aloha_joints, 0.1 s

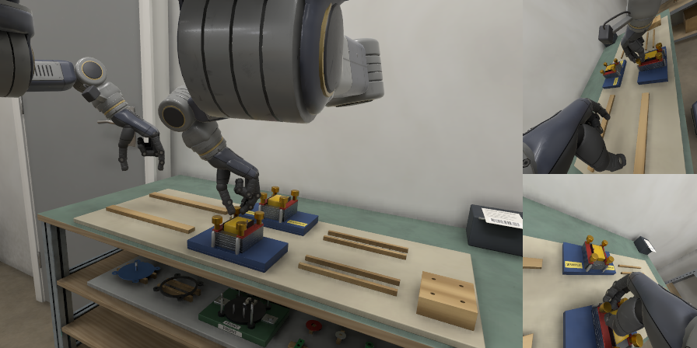R joints -5 90 -103 90 64 -104 135, 433 25 90, 0 -1 -100, 77 -64 1, 11, tips 8 34 123, 23 61 125, 6 58 124, -10 42 56, -22 42 51. L joints 84 84 -87 102 106 -62 -36, 435 299 144, 0 -1 -100, -64 77 0, 46, tips 15 -5 125, 15 -88 126, 7 -43 74, -10 -40 66, -22 -39 60. Torso joints 561. Base. Camera -157 -336 329, 86 45 -23, 47 -88 4
[1.458, 1.475, -1.526, 1.782, 1.855, -1.091, -0.632, 0.47, 0.015, -0.005, 0.125, 0.015, -0.088, 0.126, 0.007, -0.043, 0.074, -0.010, -0.040, 0.066, -0.022, -0.039, 0.060, -0.090, 1.565, -1.795, 1.572, 1.109, -1.820, 2.354, 0.11, 0.008, 0.034, 0.123, 0.023, 0.061, 0.125, 0.006, 0.058, 0.124, -0.010, 0.042, 0.056, -0.022, 0.042, 0.051, 0.561, 0.000, 0.000, 0.000]

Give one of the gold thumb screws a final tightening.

[1.458, 1.475, -1.526, 1.782, 1.855, -1.091, -0.632, 0.47, 0.015, -0.005, 0.125, 0.015, -0.088, 0.126, 0.007, -0.043, 0.074, -0.010, -0.040, 0.066, -0.021, -0.039, 0.060, -0.093, 1.567, -1.792, 1.566, 1.110, -1.819, 2.349, 0.17, 0.009, 0.030, 0.123, 0.023, 0.065, 0.125, 0.006, 0.061, 0.124, -0.010, 0.043, 0.056, -0.021, 0.041, 0.052, 0.561, 0.000, 0.000, 0.000]
